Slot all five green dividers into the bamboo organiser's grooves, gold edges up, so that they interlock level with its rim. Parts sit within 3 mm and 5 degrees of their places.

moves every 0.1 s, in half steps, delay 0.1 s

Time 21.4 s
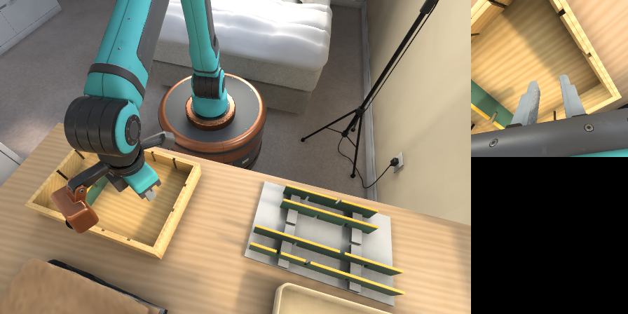C557 R461632307499600500565500424028

R677498432500556497500
R677498431500558497500
R677500432501558498500
R678498431500558500500
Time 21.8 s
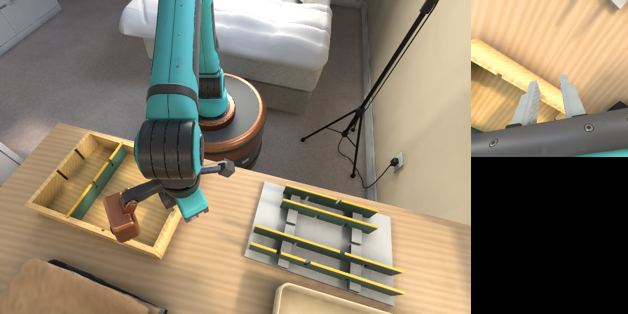C557 R485632298500600500543500410028

R678498434498558499500
R676498433498558499500
R674498433499558498500
R674500431500556498500
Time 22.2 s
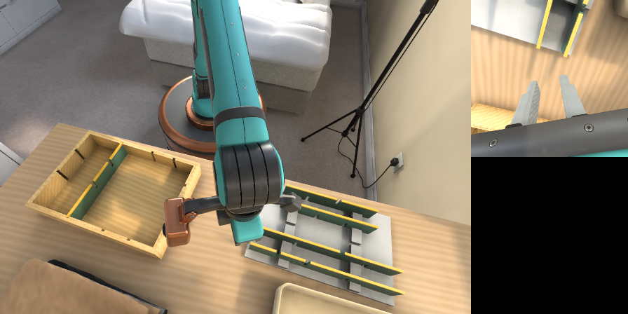C557 R514632286499600500510500400028

R675500431500556498500
R672502433500556498500
R663508436498554498500
R636518448500544498500
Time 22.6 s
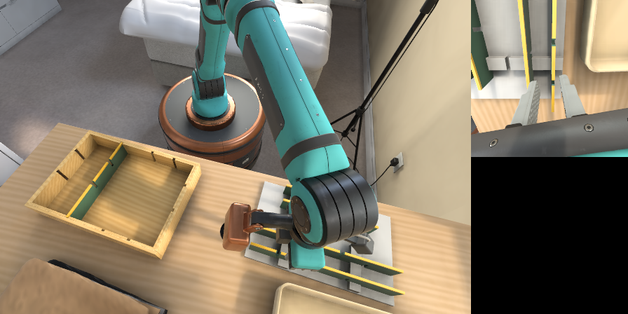C557 R537632277499600500484500401028

R603526461500534498500
R565522477500522498500
hold
hold
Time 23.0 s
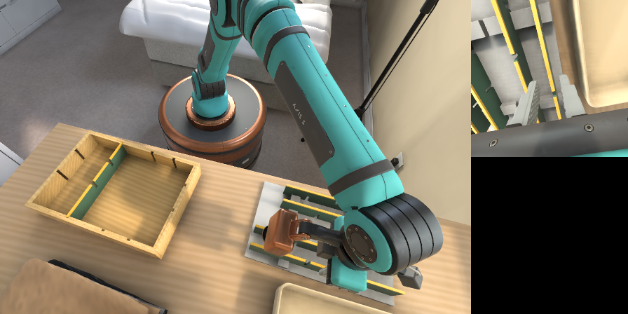C557 R551636272499600500469500405028

hold
hold
R498498501
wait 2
R496496501
R494496502
hold
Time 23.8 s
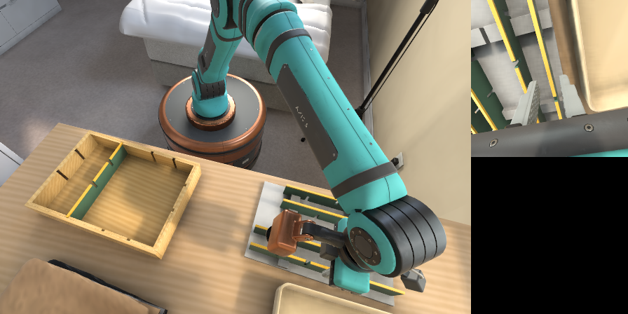C557 R551636272500600500469500405028

hold
hold
hold
R498512501
R498528501
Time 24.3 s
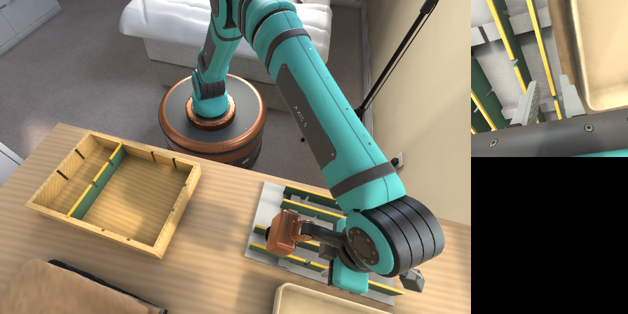C557 R551636272500600500469500405028

R498542501
R499546503
R499538503
R499528503
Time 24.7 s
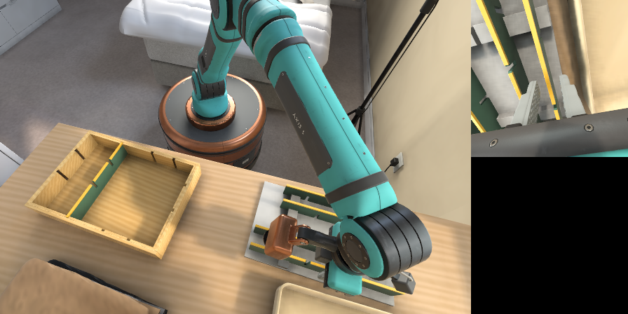C557 R551643272500600500469500405028

hold
hold
R499500503
R499498503500500500471
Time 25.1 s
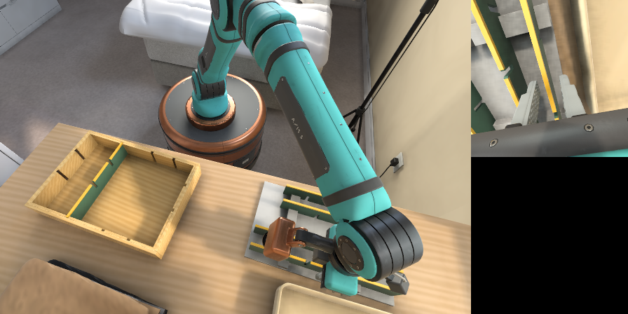C557 R551645272500600500469500405028

hold
hold
hold
hold
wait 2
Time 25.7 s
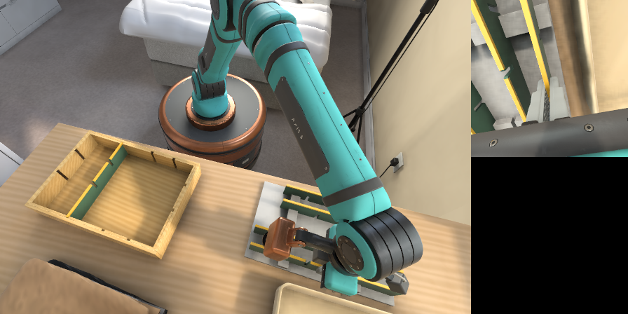C557 R551646272500600500469500405004

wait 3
R501468502
R499438503500498500500
R492396507500492500500
R475374514500482500500
R443388531499458498500
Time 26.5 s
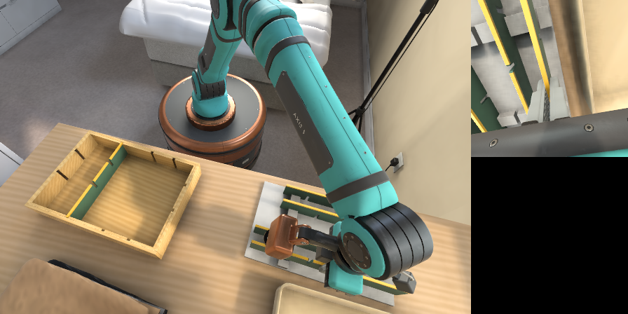C557 R550637272500600500471500404004

R410418547499434498500
R384454563500414498500
R369476570498404500500
R364488572498398500500
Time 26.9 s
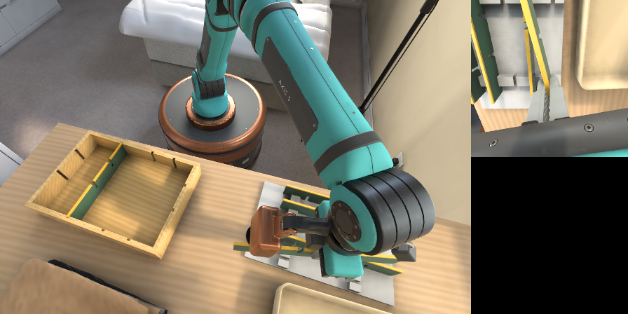C557 R535624280501600500510500400004

R362494573498396500500
R361496574500396500500
R361496575497396501500
R361496573497396501500
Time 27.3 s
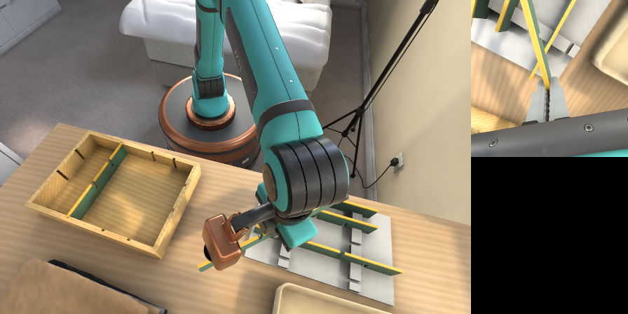C557 R517624289501600500555499416004

R362496574497396500500
R362496574499396501500
R362498573498396501500
R361496575498396501500
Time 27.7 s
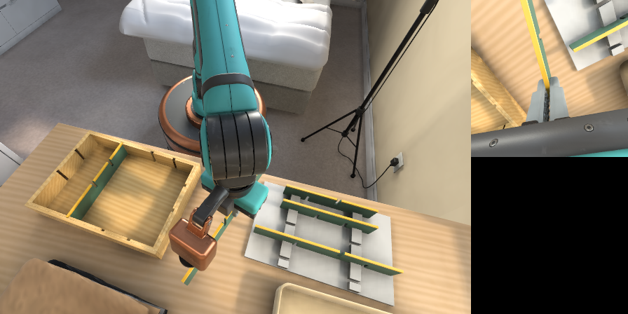C557 R497624300502600499590498457004

R362498575498396501500
R362496573498396500500
R363498573498394500500
R362498574498394500500
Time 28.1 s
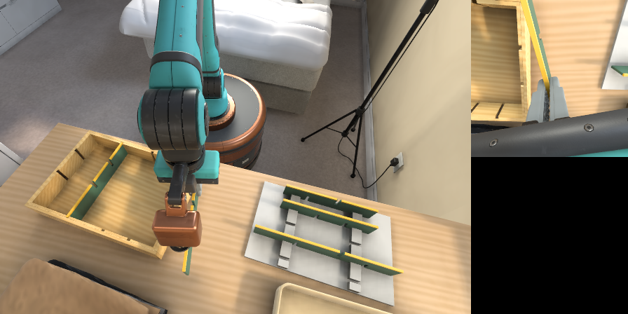C557 R476624311502600499599498510004

R362496574498394500500
R363496574497396501500
R364498575497396501500
R367504570499400502500
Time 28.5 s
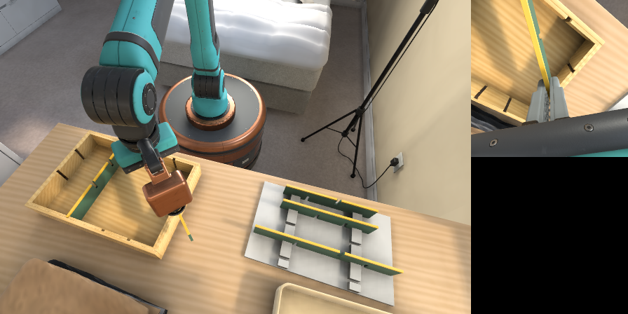C557 R455624321503600499579498561004

R375514566499404502500
R398526554498424501500
R427536539498444501500
R458530524498468501500
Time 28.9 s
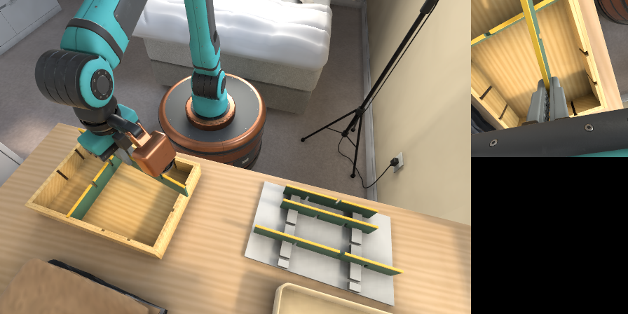C557 R437627331503600499543500591004

hold
hold
R499500503
R501498502500498500500
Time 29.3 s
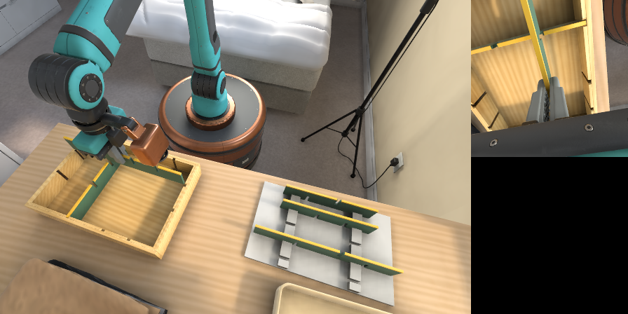C557 R433630333503600499533500594004

R501498502
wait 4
R503498501
hold
hold
R503502501
R505506502
R503510503
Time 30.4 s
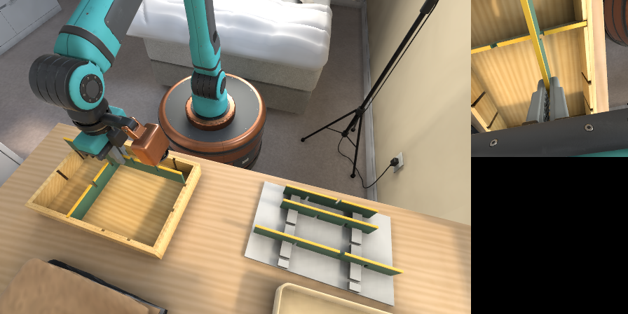C557 R433630333503600499533500595004

R503512503
R499512503
R497512503
R497514503
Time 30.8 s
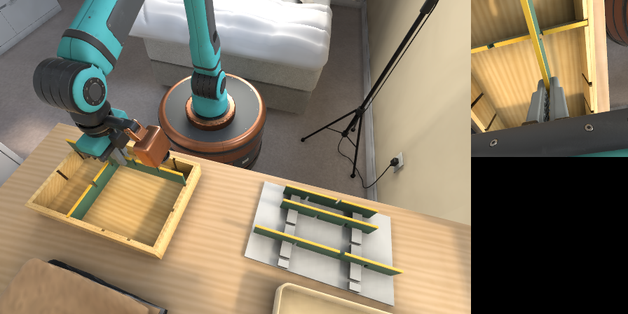C557 R434633333503600499533500595004

R499518503
R501524502501500502500
R503530501501500504500
R504536501
